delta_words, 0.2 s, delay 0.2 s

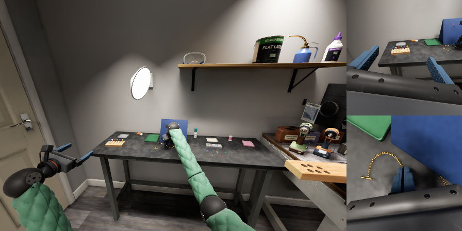R -63 525 853, -31 86 40, 79 0 61, 3. L -480 350 510, 9 7 99, 95 30 -11, 110. Camera 540, 0 31 95, 100 0 0

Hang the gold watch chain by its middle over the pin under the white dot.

R left 2 down 1 near 1 tipaway 0 close 3 L left 1 tipaway 0
